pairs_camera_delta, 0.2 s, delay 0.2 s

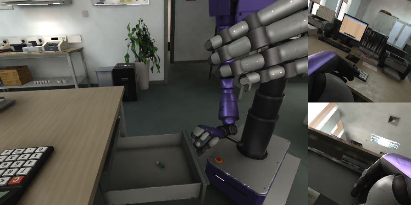R 269 309 989, -72 68 -15, -54 -68 -49, 17, tips 26 60 218, 41 103 219, 11 103 219, -17 71 116, -38 68 104. L 198 -134 363, -60 19 77, 73 -26 63, 168, tips 26 18 216, 37 -182 218, 7 -183 219, -22 -184 213, -49 -181 180. Camera 1141, -3 -90 -44

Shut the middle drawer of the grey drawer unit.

R: position x=-20 y=+1 z=+0 rotation rx=-0.3 ry=+0.3 rz=+0.3 grip=+1 thumb thumb_x=+0 thumb_y=+0 thumb_z=+0 index index_x=+0 index_y=+1 index_z=+0 middle middle_x=+0 middle_y=+0 middle_z=+0 ring ring_x=+0 ring_y=+0 ring_z=-1 little little_x=+0 little_y=+1 little_z=+0 | L: position x=+0 y=+0 z=+0 rotation rx=-0.1 ry=-0.1 rz=+0.0
